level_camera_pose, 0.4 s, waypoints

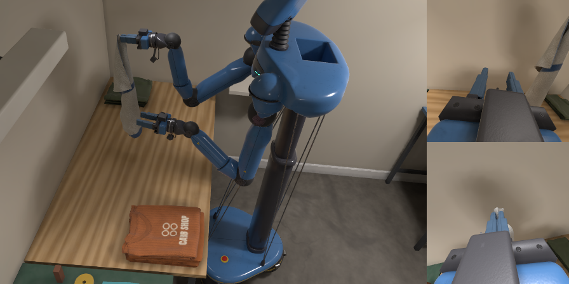R -327 763 1516, -99 10 14, 14 0 99, 5. L -218 1006 1258, -98 -3 19, 19 -2 98, 44. Base. Camera 1479, 7 66 75, 100 -10 0
R418691629401510514514500599005 L445751565402497519519498598044 B500500500

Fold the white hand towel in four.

R414692618402510519519500598007 L446757573404486524525498597039
